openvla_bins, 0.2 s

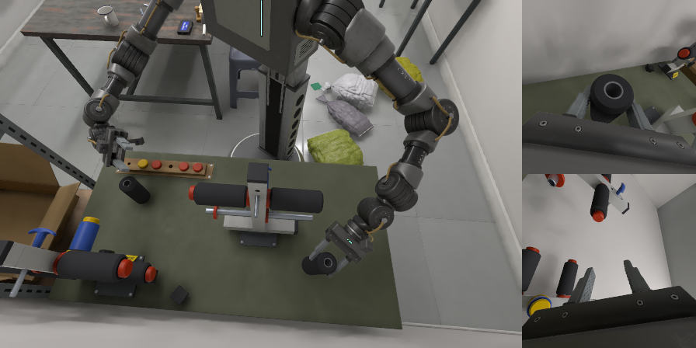R -377 -44 686, 68 37 -63, 28 -93 -25, 52. L 175 260 708, -66 74 16, -73 -68 13, 57. Base. Camera 884, 0 -45 -89

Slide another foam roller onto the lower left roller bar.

128 128 128 128 128 128 121 145 118 128 140 85 127 109 128 128 128
